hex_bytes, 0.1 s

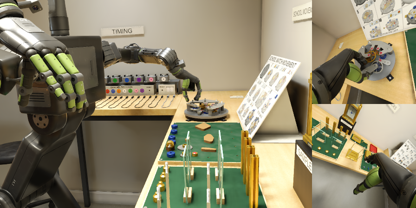R -178 90 472, 0 100 0, 93 0 -36, 96, tips 15 -12 123, 21 106 124, 4 106 125, -13 107 122, -28 104 102. L 150 268 1305, 2 100 0, -92 2 -39, 30, tips 15 -24 124, 24 -69 126, 6 -69 126, -10 -40 66, -21 -39 59. Base. Camera 344, -1 21 98, 100 5 0

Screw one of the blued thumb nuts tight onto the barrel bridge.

8008008008008008000008008008008008008008008008008008008008008008007FE8007DB800800800B0D800800800800800800800800800800800800800800800800800800
